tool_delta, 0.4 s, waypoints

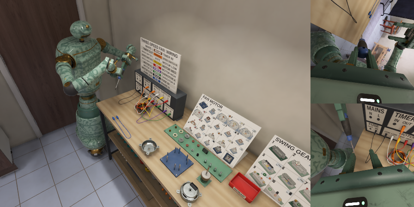R -266 661 1218, 17 78 60, 96 1 -28, 42. L -263 686 1389, -31 64 -70, -26 -77 -58, 24. Base. Camera 932, 2 60 80, 100 -4 0

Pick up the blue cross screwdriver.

R402527493522502473493 L480453452509523480490 B500500500
